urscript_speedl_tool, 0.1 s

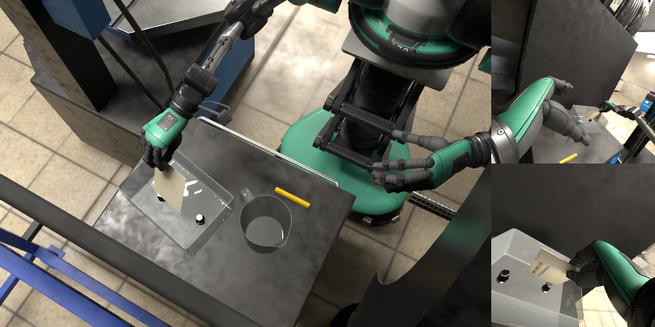R -222 925 395, -24 91 -35, -64 -42 -65, 0, tips 16 43 124, 21 52 125, 4 54 125, -11 44 119, -27 51 109. L 251 729 333, -84 39 37, 51 36 78, 96, tips 15 12 123, 21 -106 124, 4 -106 125, -13 -107 122, -28 -104 102. Camera 1826, -2 92 39, 100 3 0

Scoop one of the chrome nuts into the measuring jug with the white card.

speedl(in_tool([0.000, -0.002, 0.010, 0.34, 0.03, 0.03]), a=5) # right
rq_move(255) # right
set_thumb([0.000, 0.000, 0.000]) # right
set_index([0.000, 0.000, 0.000]) # right
set_middle([0.000, 0.000, 0.000]) # right
set_ring([0.000, 0.000, 0.000]) # right
set_little([0.000, 0.000, 0.000]) # right
speedl(in_tool([0.000, 0.000, 0.000, 0.00, 0.00, 0.00]), a=5) # left
rq_move(0) # left
set_thumb([0.000, 0.000, 0.000]) # left
set_index([0.000, 0.000, 0.000]) # left
set_middle([0.000, 0.000, 0.000]) # left
set_ring([0.000, 0.000, 0.000]) # left
set_little([0.000, 0.000, 0.000]) # left
